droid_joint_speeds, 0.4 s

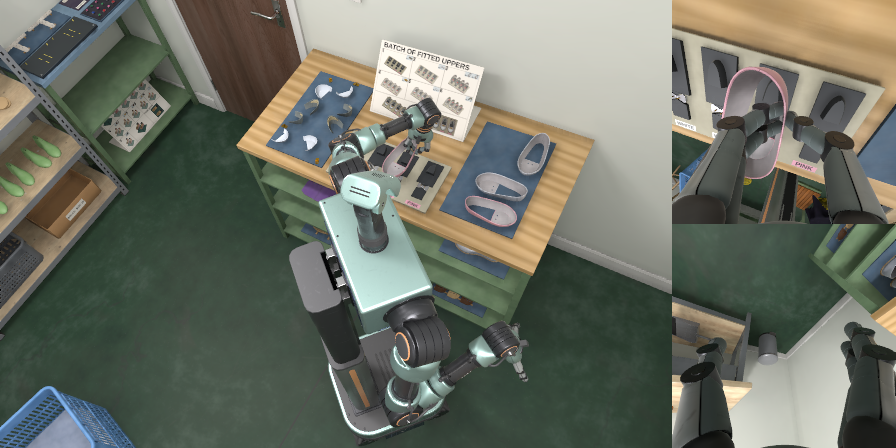R joints -21 9 140 7 -97 -67, 359 -254 167, 37 0 -93, 26 96 10, 126, tips 0 -75 146, 12 74 147, -12 74 147. L joints 4 50 82 42 -97 134, 386 571 108, -16 12 -98, 76 -61 -20, 0, tips 0 7 145, 12 -5 146, -12 -7 146. Torso joints 876. Base. Camera -76 -557 1726, 4 50 -86, 94 -32 -14

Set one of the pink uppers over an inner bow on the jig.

[-0.03, 0.04, 0.02, 0.03, 0.02, 0.03, 0.00, 0.000, 0.000, 0.000, 0.000, 0.000, 0.000, 0.000, 0.000, 0.000, -0.04, 0.03, 0.04, 0.03, 0.01, 0.03, 1.00, 0.000, 0.000, 0.000, 0.000, 0.000, 0.000, 0.000, 0.000, 0.000, 0.000, -0.003, -0.001, 0.016]
